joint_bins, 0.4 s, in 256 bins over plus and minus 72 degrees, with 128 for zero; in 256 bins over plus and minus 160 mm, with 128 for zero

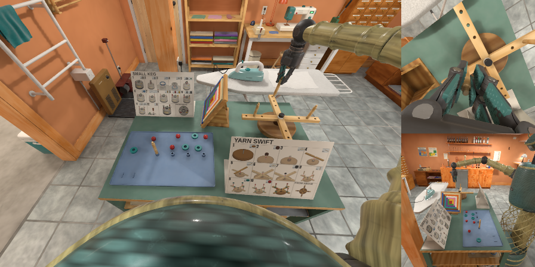R joints 113 40 56 67 114 81 -113, 921 -406 1114, -1 0 -100, -74 -68 1, 15. Torso joints 721. Base. Head 3 50. Camera 127 3 1565, 64 4 -77, 6 -100 0

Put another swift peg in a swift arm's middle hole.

114 114 131 86 133 133 114 21 128 128 128 128 128 128
